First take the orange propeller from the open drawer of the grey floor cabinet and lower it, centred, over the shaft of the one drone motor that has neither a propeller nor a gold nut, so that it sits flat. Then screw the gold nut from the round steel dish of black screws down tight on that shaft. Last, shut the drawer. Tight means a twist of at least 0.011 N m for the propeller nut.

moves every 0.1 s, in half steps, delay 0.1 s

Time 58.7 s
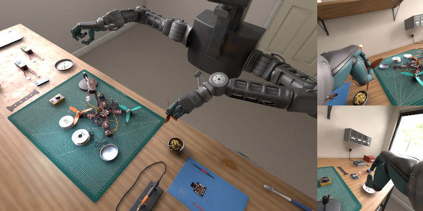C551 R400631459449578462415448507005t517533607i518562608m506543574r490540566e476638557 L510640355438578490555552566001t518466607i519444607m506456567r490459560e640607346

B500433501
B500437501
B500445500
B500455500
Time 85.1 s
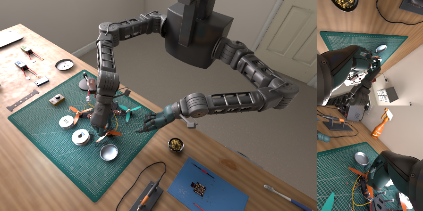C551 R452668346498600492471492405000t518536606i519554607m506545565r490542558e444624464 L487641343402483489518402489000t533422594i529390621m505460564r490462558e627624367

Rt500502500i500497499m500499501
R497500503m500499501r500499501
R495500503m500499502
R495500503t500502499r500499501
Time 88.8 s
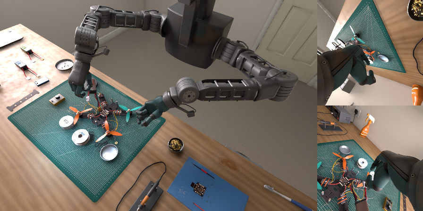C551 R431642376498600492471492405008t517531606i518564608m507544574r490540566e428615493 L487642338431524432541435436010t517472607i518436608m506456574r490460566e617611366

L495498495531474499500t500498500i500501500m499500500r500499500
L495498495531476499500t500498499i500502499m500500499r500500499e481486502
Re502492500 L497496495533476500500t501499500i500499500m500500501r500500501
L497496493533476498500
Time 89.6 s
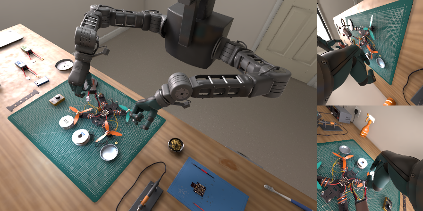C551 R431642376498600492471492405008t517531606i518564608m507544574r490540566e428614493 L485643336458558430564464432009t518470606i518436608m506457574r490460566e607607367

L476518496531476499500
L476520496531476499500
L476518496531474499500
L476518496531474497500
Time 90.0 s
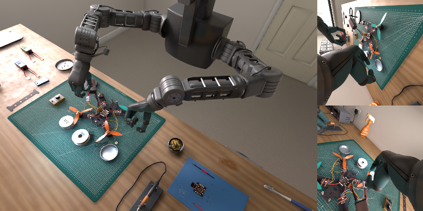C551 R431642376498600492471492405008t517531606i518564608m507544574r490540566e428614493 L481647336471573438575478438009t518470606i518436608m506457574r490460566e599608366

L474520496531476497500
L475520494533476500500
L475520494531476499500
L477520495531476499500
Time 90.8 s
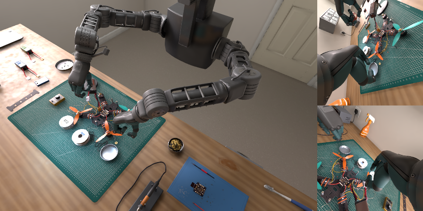C551 R431642376498600492471492405008t517531606i518564608m507544574r490540566e428614493 L472657335490595470593498463009t518470606i518436608m506457574r490460566e583613368

L475524494531476499500
L474530496531474499500
L474540496529476499500
L474544496525482500500
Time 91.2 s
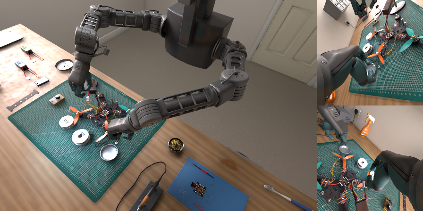C551 R431642376498600492471492405008t517531606i518564608m507544574r490540566e428614493 L467663335495599490598503479009t518470606i518436608m506457574r490460566e574617370

L478544497519486498500
L482540498513488499500
L488528499508492500500
L494514499
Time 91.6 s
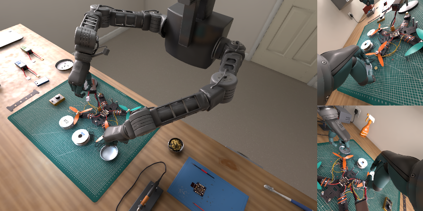C551 R431642377498600492471492405008t517531606i518564608m507544574r490540566e428614493 L463671335496600500599504488009t518470606i518436608m506457574r490460566e568623371

hold
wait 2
L497508503
L492518506
L489526510
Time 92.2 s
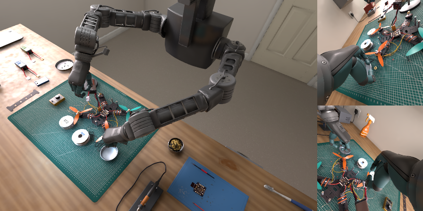C551 R431642376498600492471492405008t517531606i518564608m507544574r490540566e428614493 L463672335495600500599505488009t518470606i518436608m506457574r490460566e568624371

L491526510
L494524507
L498522501
L500516500
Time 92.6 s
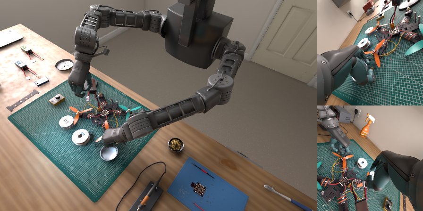C551 R431642376498600492471492405008t517531606i518564608m507544574r490540566e428614493 L461677337495600500599504488009t518470606i518436608m506457574r490460566e567626372

L500512500
L500508500
L500508500
hold
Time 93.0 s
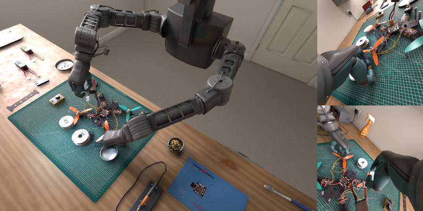C551 R431642376498600492471492405008t517531606i518564608m507544574r490540566e428614493 L461679337495600500599505488009t518470606i518436608m506457574r490460566e567627372

hold
Lt499496501i500505500
hold
L500502500
Lt500497500i501505500
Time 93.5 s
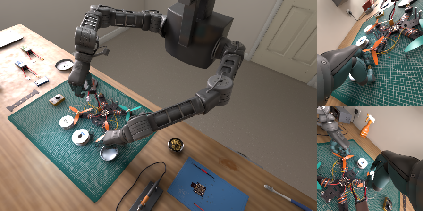C551 R431642376498600492471492405008t517531606i518564608m507544574r490540566e428614493 L461679337495600500599505488004t517467606i518440608m506457574r490460566e567627371

Li500505500
Lt500502500i500505500
Lt500502500i500501500
Lt500499499i500502499m500500499r500500499
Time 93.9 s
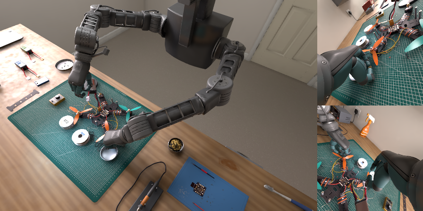C551 R430642376498600492471492405008t517531606i518564608m507544574r490540566e428614493 L461679337495600500599505488001t517467606i519444608m506457574r490460566e567627372

Li500502498m500500497r500500497
Lt501497499
Li501503499m500500497r500500497
Lm500500497r500500497
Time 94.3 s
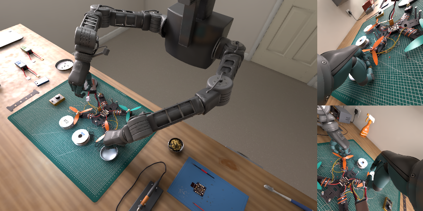C551 R431642376498600492471492405008t517531606i518564608m507544574r490540566e428614493 L461680337496600500599504488000t517465605i519445607m506457571r490460563e567627372

Lt500499500i500502500m500500497
Lr500499498
hold
L500500502r500499500
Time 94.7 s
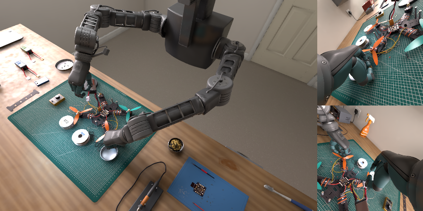C551 R431642376498600492471492405008t517531606i518564608m507544574r490540566e428614493 L461680337495600500599505488000t518465606i519445607m506456568r490459560e567627372

L500496502
L502490500
L502482500
L502474499t500498500i500502500
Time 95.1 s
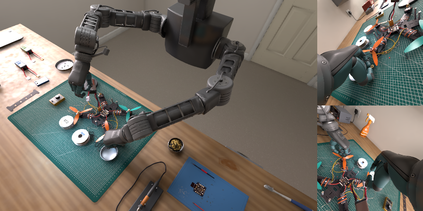C551 R431642377498600492471492405008t517531606i518564608m507544574r490540566e428614493 L461678337496600500599504488000t518464605i519446607m506457568r490458560e567626371

L504470501t500496501i500503500m500500506r500501506
L504470501t500496501
L504472501t500496501
L504472501t500496500i500501500
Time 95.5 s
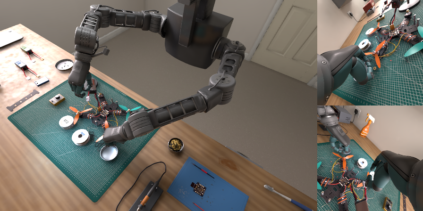C551 R431642376498600492471492405008t517531606i518564608m507544574r490540566e428614493 L462673337495600500599505488000t518461606i519448608m506457573r490460566e568623371

Lt500500499
Lt500498498i500503498m500500499r500500498
L500500500i501504498m500500497r500500497
Lr500500497
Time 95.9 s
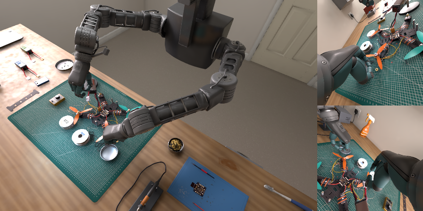C551 R431642376498600492471492405008t517531606i518564608m507544574r490540566e428614493 L463670337495600500599505488000t517461606i519448608m506457573r490459566e569622371

L500500500m500500498r500500497
L501506502500500498500t500501500i499498500r500500499
L501514504499500494500t500509501i498489501m500500502r500500501
L503520507500500492500t500512499i498482500r500500504
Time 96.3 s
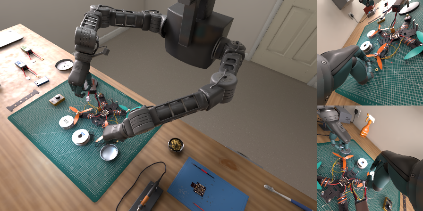C551 R431642376498600492471492405008t517531606i518564608m507544574r490540566e428614493 L463670337496600500599504488000t517461606i519448608m507457570r490459562e568622371

L502522509500500492500t500513500i498483500
L503522507500500492500t500510500m500500502
L501518504499500494500
L501510502
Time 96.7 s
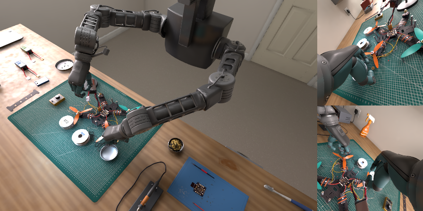C551 R431642376498600492471492405008t517531606i518564608m507544574r490540566e428614493 L463675339502600500599498488017t517476606i517430608m507457573r490459566e566623372

hold
hold
Lt499500500
hold
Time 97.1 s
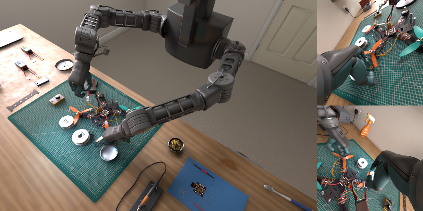C551 R431642376498600492471492405008t517531606i518564608m507544574r490540566e428614493 L464675339503600500599497488019t517477606i517429608m507457574r490459566e567623372

hold
L500508500
L500514500
L500518500
L500514500
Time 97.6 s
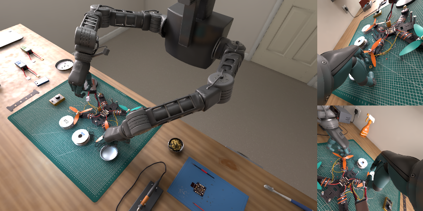C551 R431642376498600492471492405008t517531606i518564608m507544574r490540566e428614493 L464678339503600500599497488019t517477606i517429608m507457574r490459566e567624372

L502512500
L502508500
hold
hold
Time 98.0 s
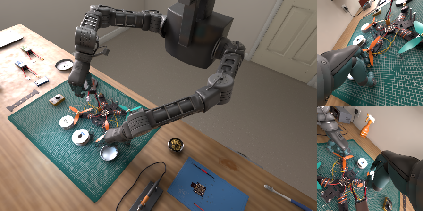C551 R431642376498600492471492405008t517531606i518564608m507544574r490540566e428614493 L464679339503600500599497488019t517477606i517429608m507457574r490459566e567625372

L502502499
L504504499
L507504497i500501500
L509504498
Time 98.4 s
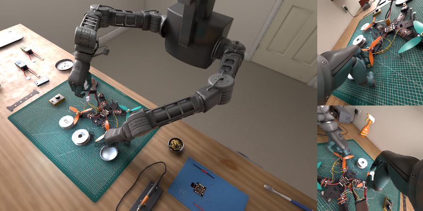C551 R430642376498600492471492405008t517531606i518564608m507544574r490540566e428614493 L464679339502600500599498488019t517477606i517429607m507457574r490459566e568625371

L511504498
L510502500
L508500500
L508500500i500500501
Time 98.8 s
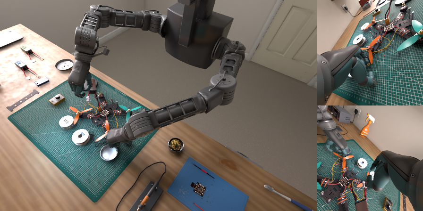C551 R431642376498600492471492405008t517531606i518564608m507544574r490540566e428614493 L466679339503600500599497488018t517477606i517430607m507457574r490459566e569624371

L508498500
L510496500
L510496500
L509494498
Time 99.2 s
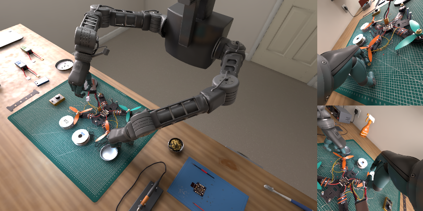C551 R431642376498600492471492405008t517531606i518564608m507544574r490540566e428614493 L468679338503600500599497488019t517477606i517430608m507457574r490459566e572623370

L507494497
L506494499
hold
hold
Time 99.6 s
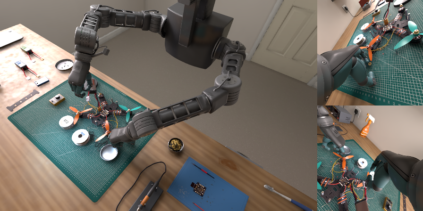C551 R431642376498600492471492405008t517531606i518564608m507544574r490540566e428614493 L469678338503600500599497488019t517477606i517430608m507457574r490459566e573623369

L500500500
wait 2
L500502500
hold
L498504500
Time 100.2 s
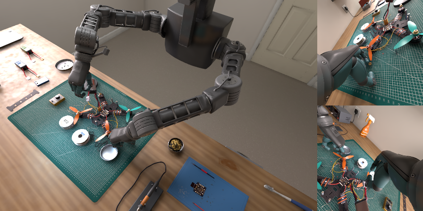C551 R431642376498600492471492405008t517531606i518564608m507544574r490540566e428614493 L469678338503600500599497488019t517477606i517430608m507457574r490459566e573623369

L496502499
L494504499
L495502497
L495504497
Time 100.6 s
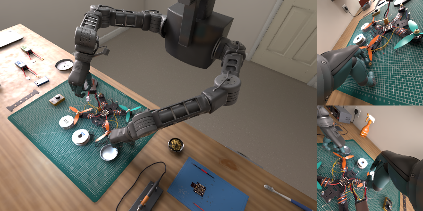C551 R431642376498600492471492405008t517531606i518564608m507544574r490540566e428614493 L468678338503600500599497488019t517477606i517430608m507457574r490459566e572623369

L495502497
L493502496
L492500498
L494500499
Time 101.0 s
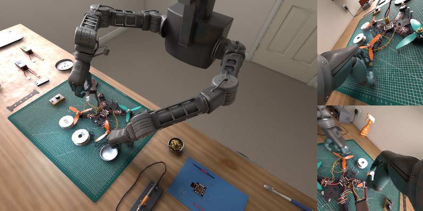C551 R431642376498600492471492405008t517531606i518564608m507544574r490540566e428614493 L467679337503600500599497488019t517477606i517430608m507457574r490459566e570624370

hold
hold
L500500500
hold
L500496500
